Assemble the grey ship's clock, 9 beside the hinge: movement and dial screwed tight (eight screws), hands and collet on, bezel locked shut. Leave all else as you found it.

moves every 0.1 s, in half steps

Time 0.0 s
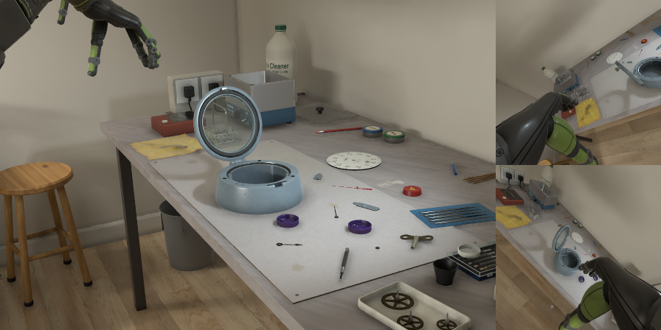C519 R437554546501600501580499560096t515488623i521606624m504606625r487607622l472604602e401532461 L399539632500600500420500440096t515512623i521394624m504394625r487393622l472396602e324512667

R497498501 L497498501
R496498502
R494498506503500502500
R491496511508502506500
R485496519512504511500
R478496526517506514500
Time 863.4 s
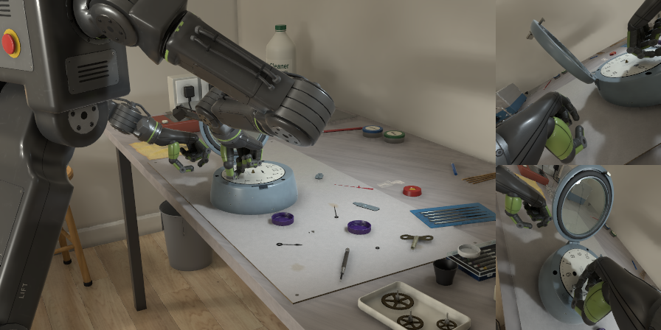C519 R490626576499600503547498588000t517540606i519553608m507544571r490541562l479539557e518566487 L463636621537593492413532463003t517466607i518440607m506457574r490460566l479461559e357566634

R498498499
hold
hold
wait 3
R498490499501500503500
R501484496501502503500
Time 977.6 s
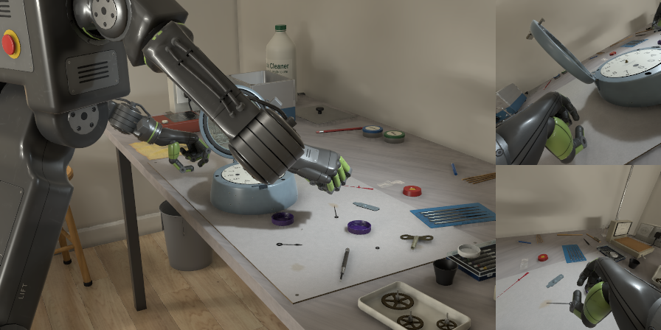C519 R539623551531584544591486462002t518535606i519559608m506544574r490540566l479539559e504572464 L463636621537593492413532463003t517466607i518440607m506457574r490460566l479461559e357566634

R450532459479530524500e487528520
R450524464480524523500e489524519
R453518469479520520500e491520518
R460514473482516517500e492516516
R466510479486512514500
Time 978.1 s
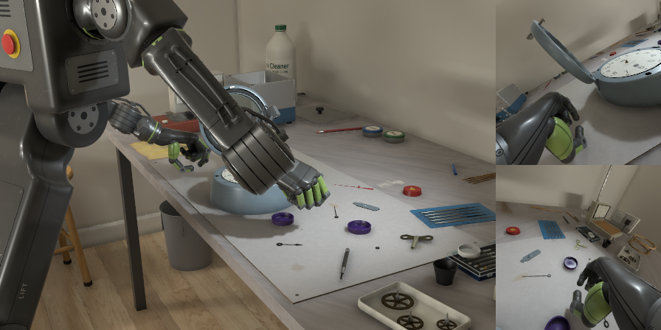C519 R526630541521595523584495446002t518535606i519559608m506544574r490540566l479539559e501578468 L463636621537593492413532463003t517466607i518440607m506457574r490460566l479461559e357566634

R474504485491508511500
R482500491494504506500
hold
hold
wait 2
R496518507500486500500
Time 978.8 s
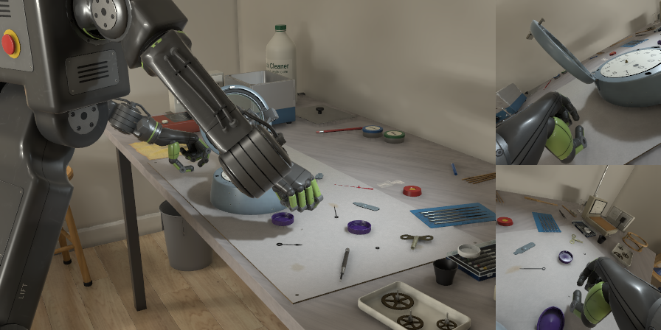C519 R523631539517597518582496443002t518535606i519559608m506544574r490540566l479539559e500580469 L463636621537593492413532463003t517466607i518440607m506457574r490460566l479461559e357566634

R492536512500476500500
R493540507500476500500
R496534502500482500500
R501526496
R502520494
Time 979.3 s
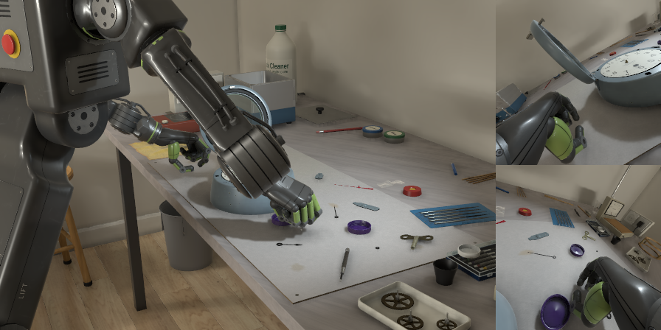C519 R522640541514597521591496458002t518535606i519559608m506544574r490540566l479539559e499579467 L463636621537593492413532463003t517466607i518440607m506457574r490460566l479461559e357566634

R502510494e506496499
hold
hold
hold
hold
R497498501500498500500
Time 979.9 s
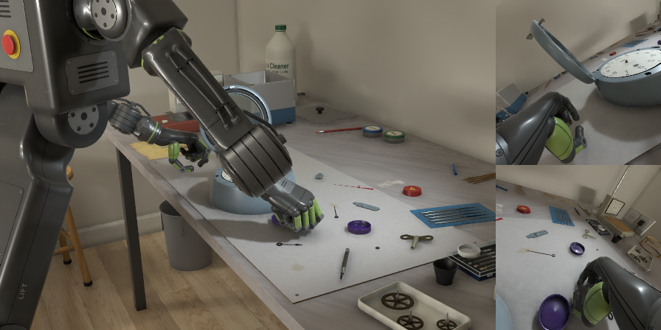C519 R523642540514597521591496458002t518535606i519559608m506544574r490540566l479539559e500579467 L463636621537593492413532463003t517466607i518440607m506457574r490460566l479461559e357566634

hold
hold
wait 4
R499498497500502500500t500500499i500499499
R501500496500504500500m500500499r500501499l500500499
R501502496500506500500m500500499l501500500
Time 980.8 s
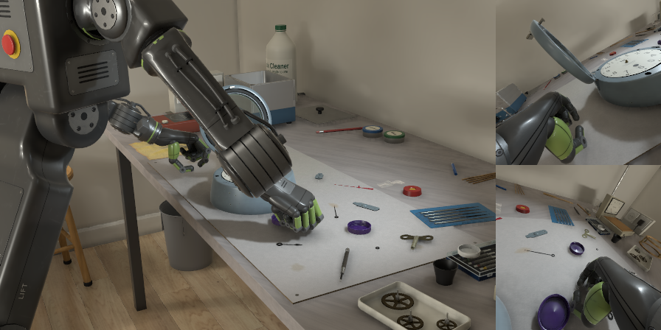C519 R523642540514597520590496457002t518535606i519558607m506544573r490540565l478539559e500579467 L463636621537593492413532463003t517466607i518440607m506457574r490460566l479461559e357566634

R502502497500506500500r500500499l501500499
R502502497500506500500m500500499r500500499
R501502496l500500499
R499500497501502498500m500500499r500500499l500500499
Rm500500499r500500499
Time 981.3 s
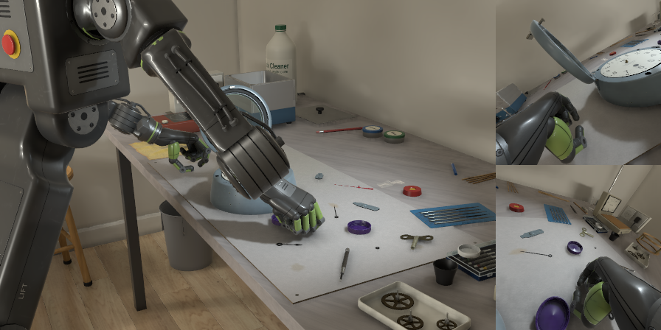C519 R523643539515597520589496454001t518535605i519558607m506544572r490540564l479539558e499580468 L463636621537593492413532463003t517466607i518440607m506457574r490460566l479461559e357566634

R498498499500500500500
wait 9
R500500500
hold
hold
R498498499
hold
hold
hold
hold
hold
hold
R498500499
hold
hold
Rt500501500i500499500m500500499r500500499l500500499
Rm500500498r500501498
Ri500499500
Rl500501499
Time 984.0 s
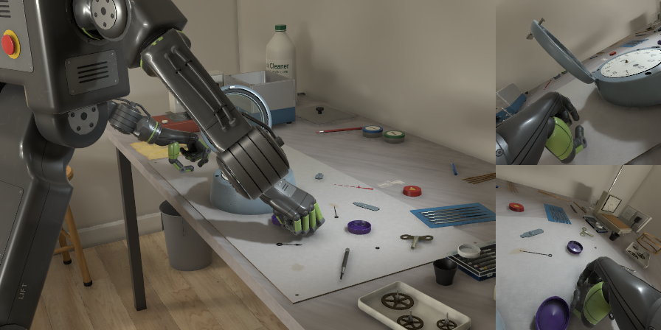C519 R524643539515597520589496454000t518536605i519556607m506544570r490541562l478540556e499580468 L463636621537593492413532463003t517466607i518440607m506457574r490460566l479461559e357566634

Ri500499500
hold
Rt500501501
hold
Rm500500499
Ri500499500
hold
Rt499501500
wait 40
R498500499
hold
hold
hold
hold
hold
hold
R498500499502500504500
R499500497504500508500
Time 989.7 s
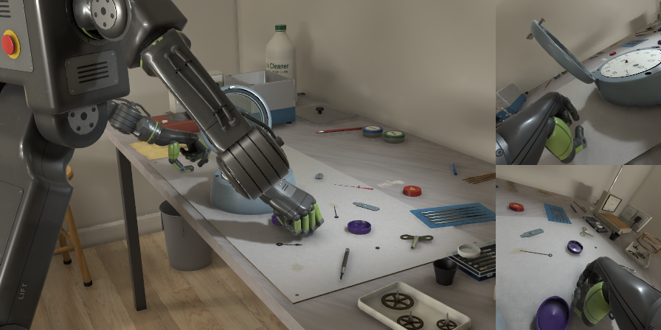C519 R523643539514597521589497454000t518538605i519555607m506544569r490541562l478540556e499580467 L463636621537593492413532463003t517466607i518440607m506457574r490460566l479461559e357566634

R499500497504500508500
hold
hold
hold
Rt500501500i500499500r500500499
Rl501500499
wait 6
R499498502
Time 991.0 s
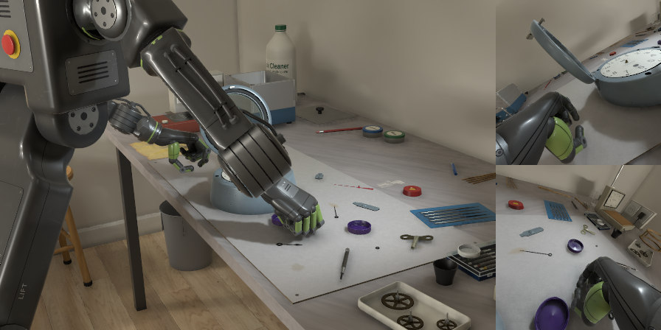C519 R523643539510597523589501454000t518539605i519554606m506544569r490541561l479540555e500578466 L463636621537593492413532463003t517466607i518440607m506457574r490460566l479461559e357566634

hold
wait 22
Rt500499501i500502501m500500502r500500502l500500502
Rt500497501i499503501m500500505r500500503l500499504
Ri499504501m500500505r500501503l500499504
Rt500497501i499504501m500500502r500500502
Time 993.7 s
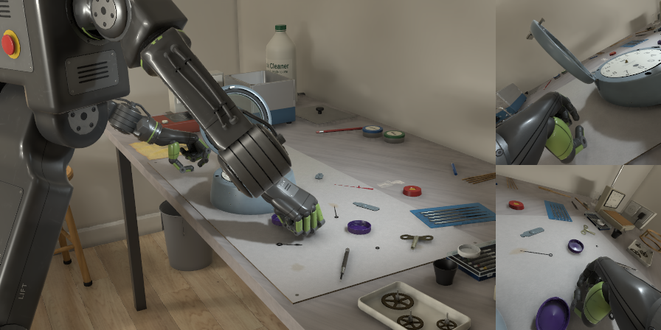C519 R523643540510597523589501454000t518537606i519557607m506543573r490542564l479539559e500579466 L463636621537593492413532463003t517466607i518440607m506457574r490460566l479461559e357566634

Rm500500501
Rt500498501m500500501r500499501
Rt500504501i500496501r500499501
hold
R498502499i501496500
R498502499t500503500i501495500
Rt500503500
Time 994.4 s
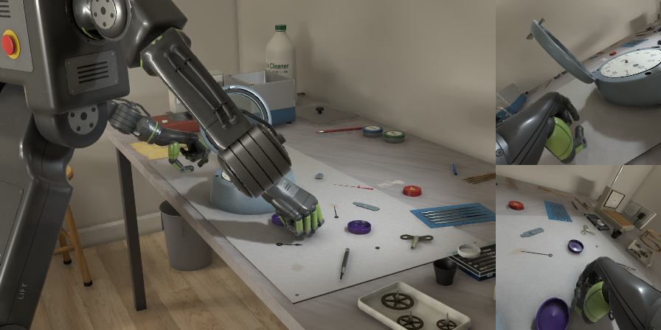C519 R524643540510597523589501454000t518540606i519554608m506543574r490540566l479539559e500579466 L463636621537593492413532463003t517466607i518440607m506457574r490460566l479461559e357566634

Rt500500499i500499499
Rm500500498r500500498l500500498
Rm500500497r500500497
Rm500500497l500500498
Rm500500497r500501498l501501498
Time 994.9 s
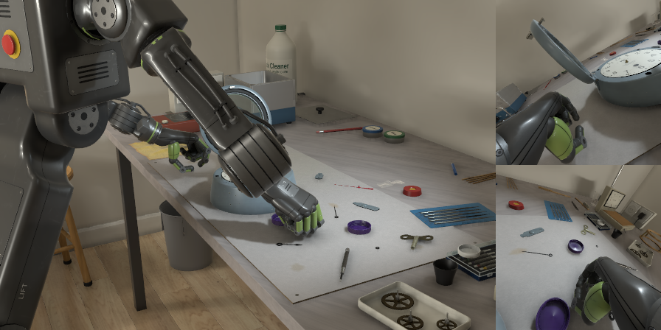C519 R524643540510597522589501454000t518540605i519553607m506543571r490540563l478539557e500579466 L463636621537593492413532463003t517466607i518440607m506457574r490460566l479461559e357566634

hold
hold
hold
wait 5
R498498499
R498496499i500500501
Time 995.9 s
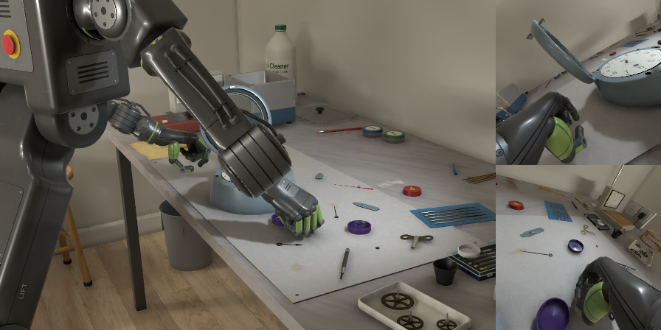C519 R524643540510597522589501454000t518540605i519553607m507543570r490541562l479540556e500579466 L463636621537593492413532463003t517466607i518440607m506457574r490460566l479461559e357566634

R498494499m500500501
R498492499r500500501l500499501
R498492499
hold
hold
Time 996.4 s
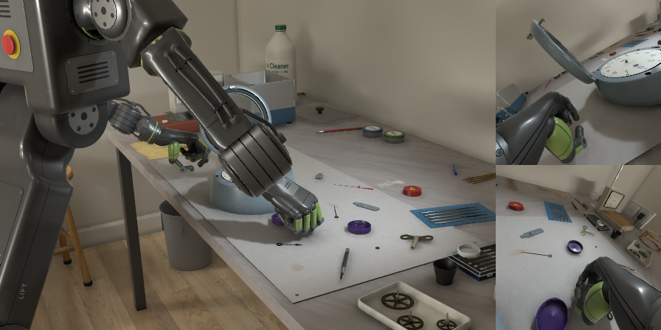C519 R523642539510597522589501454000t518540605i519553608m507543570r490541563l479539557e500578466 L463636621537593492413532463003t517466607i518440607m506457574r490460566l479461559e357566634

hold
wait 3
R498496499499484497500
R500494500498470496500
R498494499499464497500m500500501
R500494500501464496500
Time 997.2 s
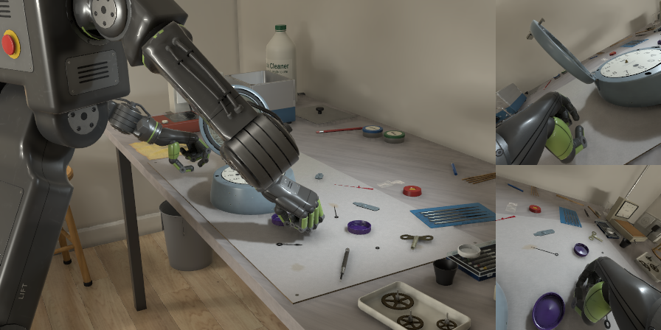C519 R524642539508597524596499474000t518540605i519553608m507543571r490541563l479539557e502574463 L463636621537593492413532463003t517466607i518440607m506457574r490460566l479461559e357566634

R501494498501464496500
R500494500499464497500
R500496500499462497500e523456484
R501496498501462498500
R503496499500464500500
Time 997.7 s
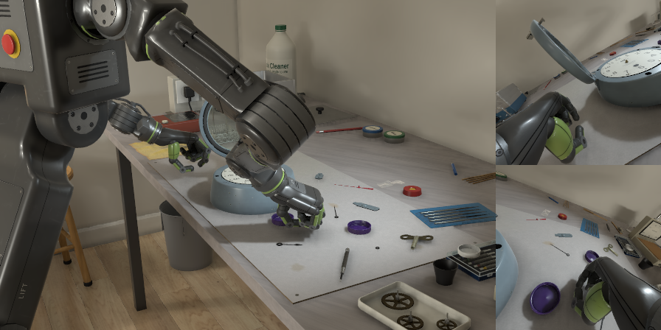C519 R524641540502597525600496509000t518540605i519553608m507543571r490541563l479539557e508563458 L463636621537593492412532463003t517466607i518440607m506457574r490460566l479461559e357566634

R501498498500464500500
R501496498500464500500
R500496500500464500500
R500498500502464501500
R503498499502464501500
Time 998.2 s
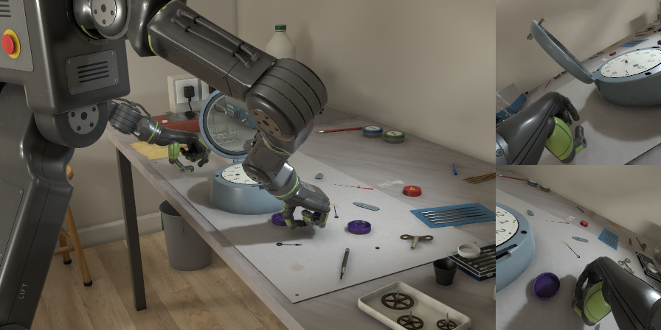C519 R524641540493597524591497542000t518540605i519553608m507543571r490541563l479539557e512553455 L463636621537593492412532463003t517466607i518440607m506457574r490460566l479461559e357566634

R503498499500464500500
R502496501501464498500
R502496501503464499500
R500496500502462501500
R499498502500462500500
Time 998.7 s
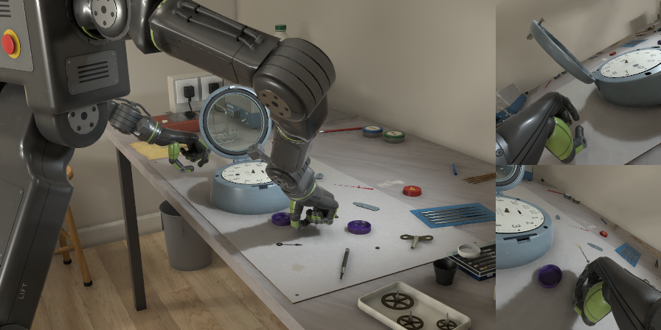C519 R525641540485597520571496571000t518540605i519553608m507543571r490541563l479539557e514546455 L463636621537593492412532463003t517466607i518440607m506457574r490460566l479461559e357566634

R502498501500464500500
R502498501500464500500
R501496503500464500500
R499496502500470500500
R500496500500478500500
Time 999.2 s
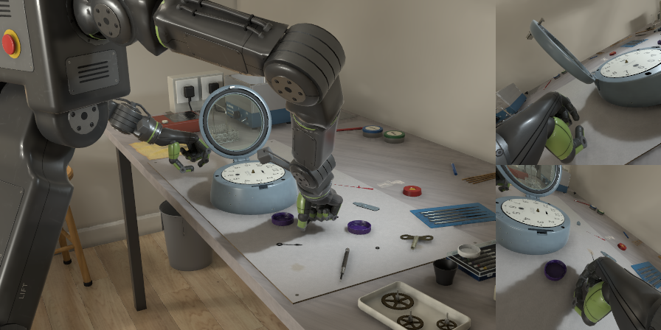C519 R525641540480597514546496589000t518540605i519553608m507543571r490541563l479539557e518542459 L463636621537593492412532463003t517466607i518440607m506457574r490460566l479461559e357566634

R497498501500480500500
R499498502500480500500
R500498500500478500500
R500496500500476500500
R498498499500476500500
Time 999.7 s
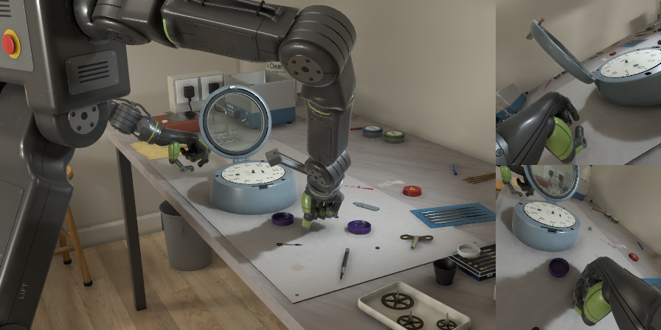C519 R526641540477597510527496596000t518540605i519553608m507543571r490541563l479539557e523537466 L463636621537593492412532463003t517466607i518440607m506457574r490460566l479461559e357566634

R498498499500472500500
R498498499500464500500e513494528
R500498500500462500500
R498500499499464502500
R501496503500464500500e508504527
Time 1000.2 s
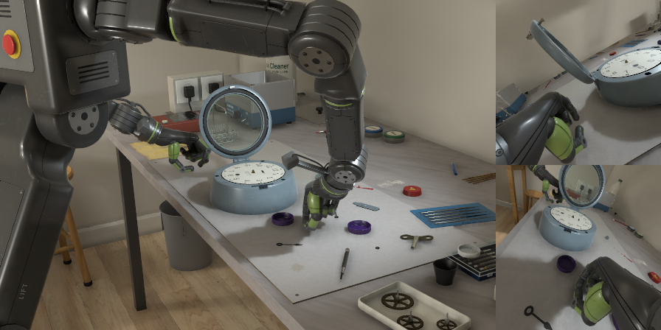C519 R526641540475597502494496600000t518540605i519553608m507543571r490541563l479539557e527536473 L463636621537593492412532463003t517466607i518440607m506457574r490460566l479461559e357566634

R499496502500464500500
R499498502500464500500e504514522
R499498502500464500500
R498498499500464500500
R499496502500462500500
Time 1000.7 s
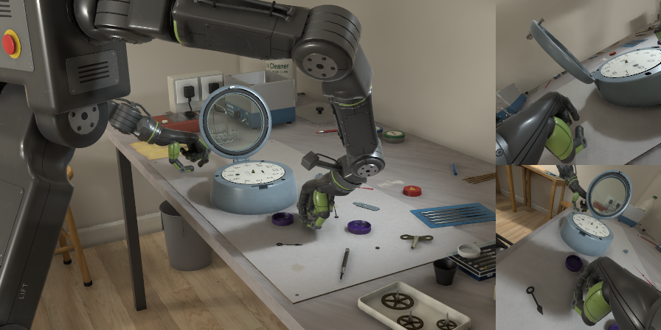C519 R526641540475597494461496592000t518540605i519553608m507543571r490541563l479539557e528538480 L463636621537593492412532463003t517466607i518440607m506457574r490460566l479461559e357566634

R499496502500462500500
R499496502500464500500
R499498502500464500500
R499498502500464500500
R497498501500464500500
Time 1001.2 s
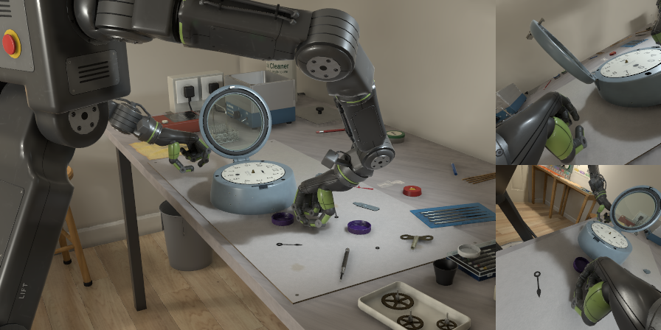C519 R527641540479597486431496573000t518540605i519553608m507543571r490541563l479539557e530540489 L463636621537593492412532463003t517466607i518440607m506457574r490460566l479461559e357566634

R498498499500464500500
R498496499500464500500
R499496502500464500500
R499496502500464500500
R497498501500464500500
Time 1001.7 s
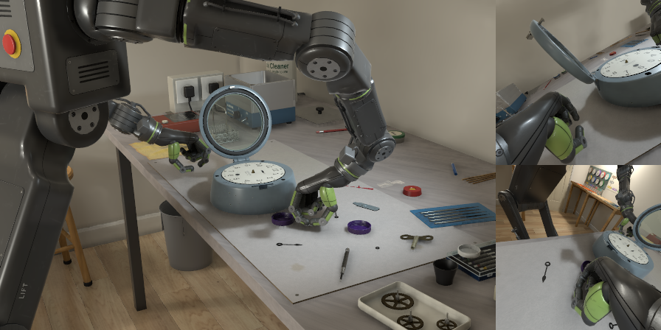C519 R527641540485597480411495545000t518540605i519553608m507543571r490541563l479539557e530542499 L463636621537593492412532463003t517466607i518440607m506457574r490460566l479461559e357566634

R497498501500464500500
R497498501500468500500
R497498501501482498500
R498498499499494497500
hold
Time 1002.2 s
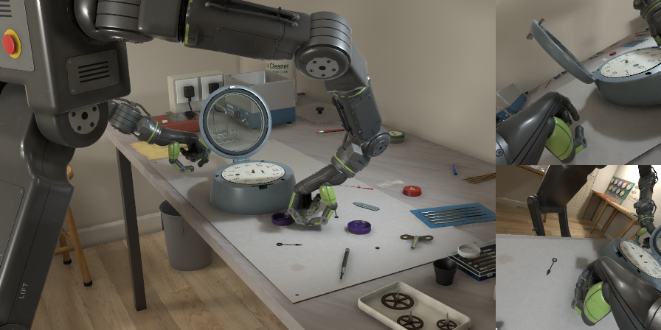C519 R527641540490597477404496528000t518540605i519553608m507543571r490541563l479539557e529543504 L463636621537593492412532463003t517466607i518440607m506457574r490460566l479461559e357566634

hold
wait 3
R497500501
R497502498
R497504498
R498504499
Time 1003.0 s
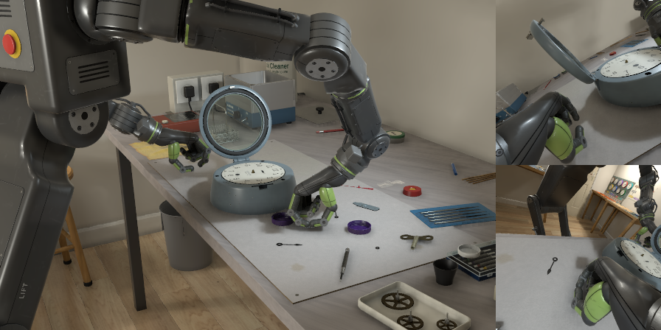C519 R527642540490597477404496528000t518540605i519553608m507543571r490541563l479539557e529543505 L463636621537593492412532463003t517466607i518440607m506457574r490460566l479461559e357566634

R497504501
R497504501
hold
hold
R498498499
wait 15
R498500499
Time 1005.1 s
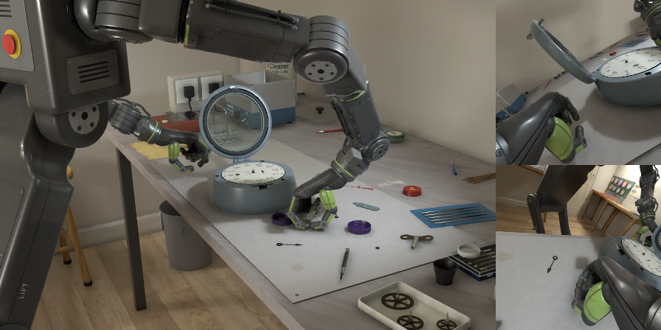C519 R527643540490597477404496528000t518540605i519553608m507543571r490541563l479539557e529544505 L463636621537593492412532463003t517466607i518440607m506457574r490460566l479461559e357566634

hold
R497498501
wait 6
R498498499
hold
hold
hold
hold
R497500501
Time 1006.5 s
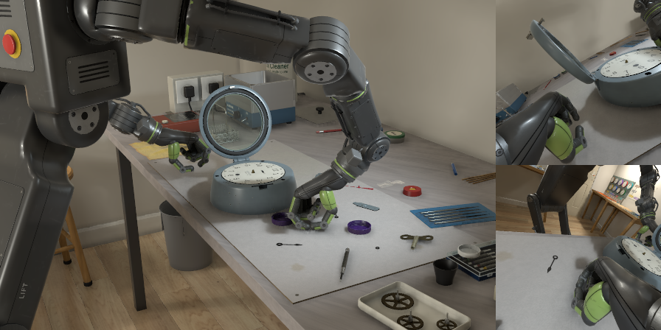C519 R527643540490597477404496528000t518540605i519553608m507543571r490541563l479539557e529545506 L463636621537593492412532463003t517466607i518440607m506457574r490460566l479461559e357566634

hold
hold
R498498499
hold
hold
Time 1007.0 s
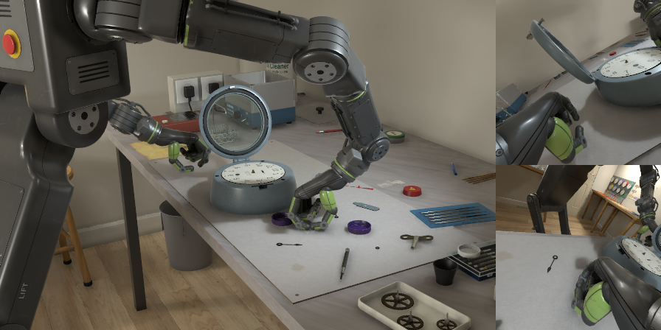C519 R527644540490597477404496528000t518540605i519553608m507543571r490541563l479539557e529545506 L463636621537593492412532463003t517466607i518440607m506457574r490460566l479461559e357566634

hold
hold
Rt500499501i500501500m500500501r500499501l500500501
Rt499497501i499504500m500500502r499500502l500500502
Rt500496501i499505500m500500502
Ri499503500m500500502r500500502l500500502
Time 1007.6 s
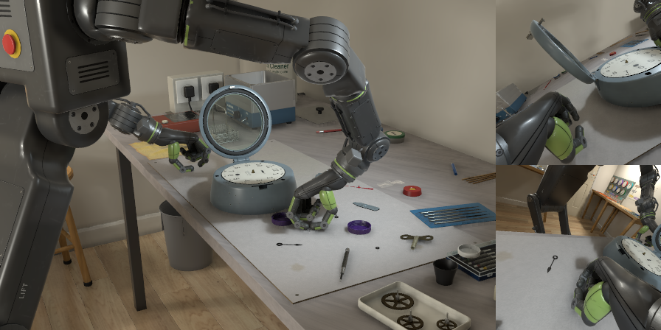C519 R527643540490597477404496528000t518539605i519557608m507543573r490541564l479539559e529545506 L463636621537593492413532463003t517466607i518440607m506457574r490460566l479461559e357566634

Rt500496501
hold
Rt499497501
Rt499497502
hold
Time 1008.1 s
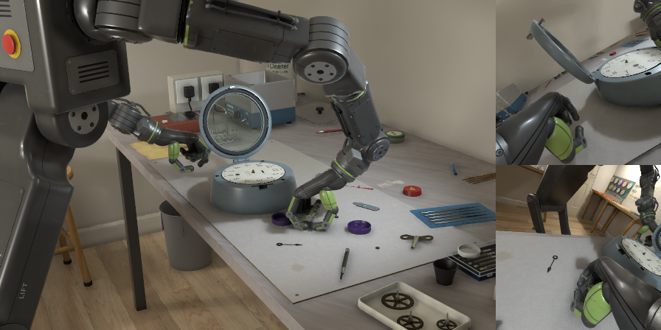C519 R527643540490597477404496528000t518536606i518558608m507543574r490541566l478539560e529545506 L463636621537593492413532463003t517466607i518440607m506457574r490460566l479461559e357566634

hold
hold
R498500499
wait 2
R498500499499500497500
R498498499499500494500
hold
Rt499498502
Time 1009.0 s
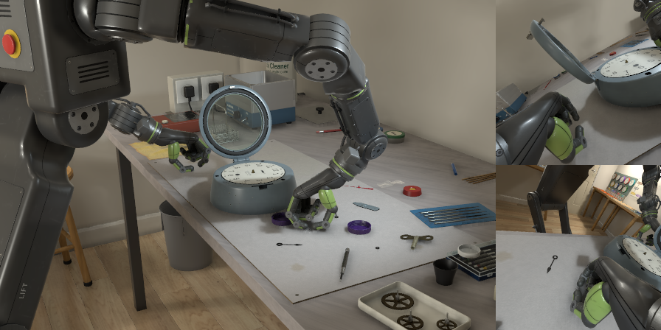C519 R527643540492597477404499528000t517535607i518558608m507543574r490541566l478539560e529544505 L463636621537593492413532463003t517466607i518440607m506457574r490460566l479461559e357566634

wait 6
R498498499501500503500
Rt500499501
hold
Rt500499500
hold
hold
Rt500504500i500495500
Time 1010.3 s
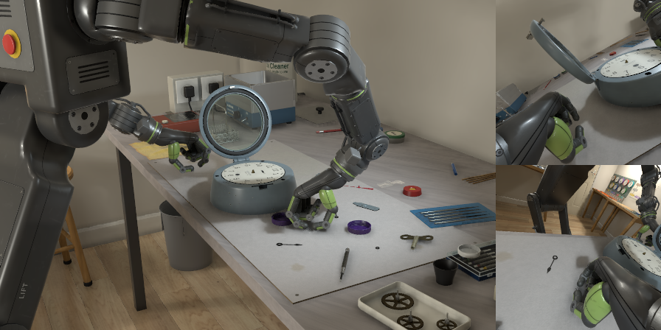C519 R527643540491597477404498528000t517535607i518558608m507543574r490541566l478539560e529544505 L463636621537593492412532463003t517466607i518440607m506457574r490460566l479461559e357566634

hold
Rt500504500i500495500
Rt500504500i500497500
Rt500504500
R496500499t500499499i500499499
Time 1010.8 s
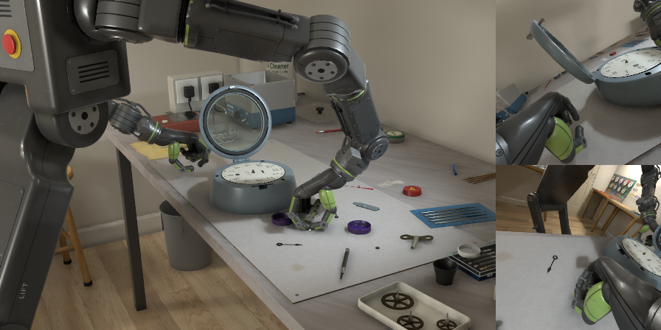C519 R527643540491597477404497528000t517540607i519553609m507543574r490541566l478539560e529544505 L463636621537593492412532463003t517466607i518440607m506457574r490460566l479461559e357566634

Rt501500498i501497498m500500499r500500499l501500499
Rm500500497r500500498l501500497
Rr500500497
Rt500502500m500500497r500500497
Rl500501498
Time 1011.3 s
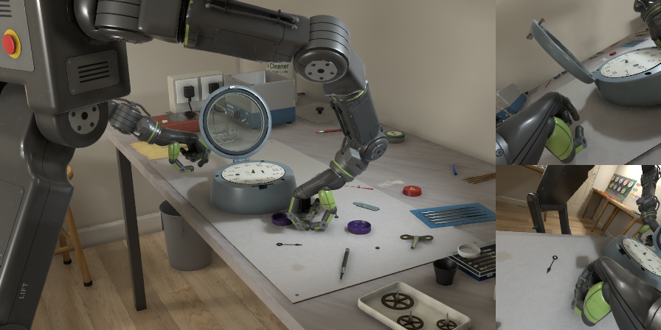C519 R527643540491597477404497528000t518539606i520552608m507543571r490541563l479539557e529544505 L463636621537593492413532463003t517466607i518440607m506457574r490460566l479461559e357566634

hold
hold
Rm500500499
hold
hold
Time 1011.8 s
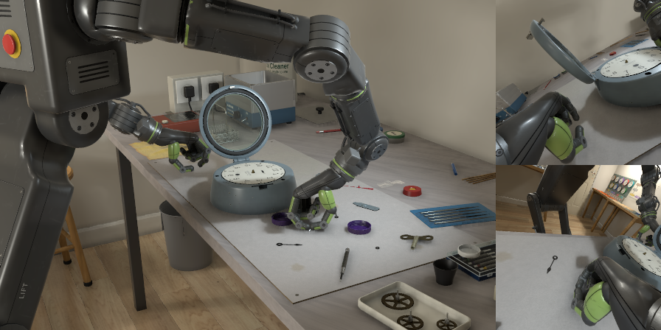C519 R527643540491597477404498528000t518539606i519552608m507543569r490541562l479540556e529544505 L463636621537593492412532463003t517466607i518440607m506457574r490460566l479461559e357566634

R498498499
hold
R498496499m500500501
R498494499l500500501
R498492499t500501499r500500501
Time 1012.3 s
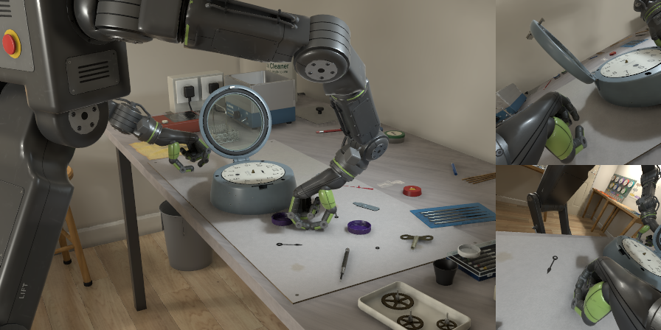C519 R527643540491597477404498528000t518539606i519552608m507543570r490541562l479540556e529544505 L463636621537593492412532463003t517466607i518440607m506457574r490460566l479461559e357566634

R498490499
hold
Ri500499499m500500501
hold
hold
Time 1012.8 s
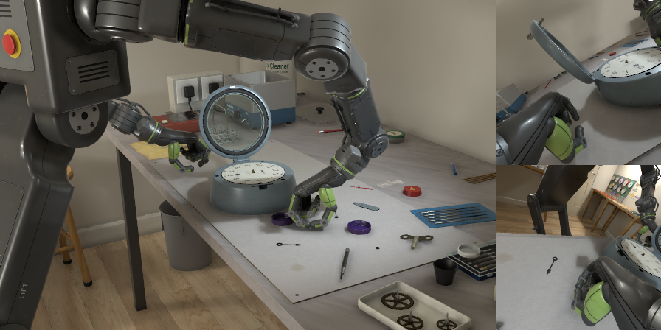C519 R527642540491597477404497528000t518539606i519552608m507543571r490541563l479540557e529543505 L463636621537593492412532463003t517466607i518440607m506457574r490460566l479461559e357566634

hold
hold
hold
R497494498513492502500
R498492496528486502500
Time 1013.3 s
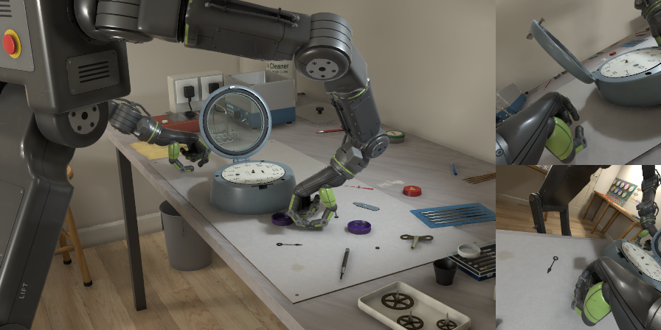C519 R527642540491598483403495524000t518539606i519552608m507543571r490541563l479540557e529543503 L463636621537593492412532463003t517466607i518440607m506457574r490460566l479461559e357566634

R497490493532484502500
R496490495533484505500
R498492496533484505500
R498492496533484505500
R496492495533484505500
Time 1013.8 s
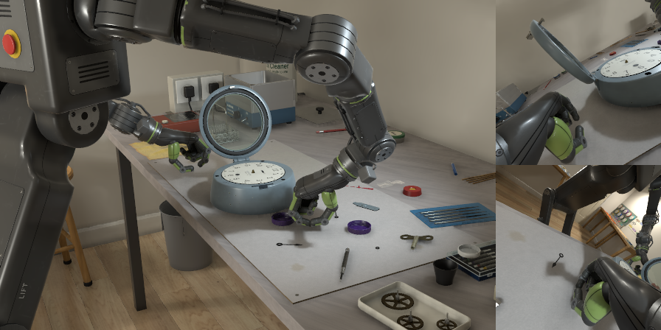C519 R527640540487598512401487506000t518539606i519552608m507543571r490541563l479540557e529543494 L463636621537593492412531463003t517466607i518440607m506457574r490460566l479461559e357566634

R496492495534484503500
R496492495532484502500
R498492496531482504500
R498494496533482505500
R498494496533484505500
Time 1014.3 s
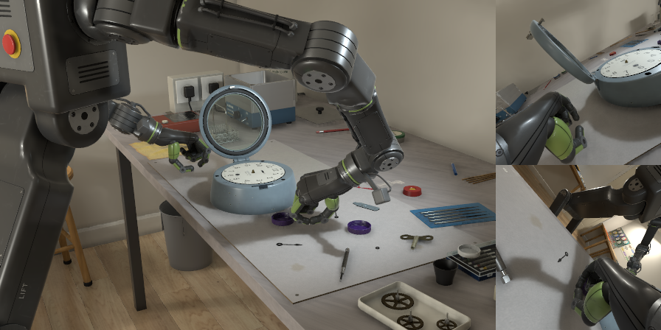C519 R526638540480590539402485485000t518539606i519552608m507543571r490541563l479540557e528545488 L463636621537593492412532463003t517466607i518440607m506457574r490460566l479461559e357566634

R498494496532484502500
R498494496532484502500
R498494496533484505500
R499496497533484505500
R498496499534484503500
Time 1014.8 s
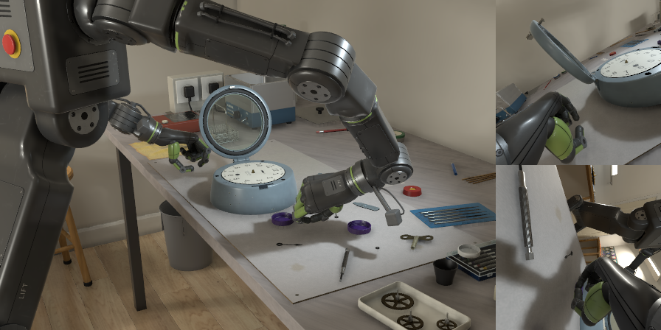C519 R526637540469573561407489466000t518539606i519552608m507543571r490541563l479540557e527548486 L463636621537593492412532463003t517466607i518440607m506457574r490460566l479461559e357566634

R497496498529484503500
R498496499518490502500
hold
hold
hold
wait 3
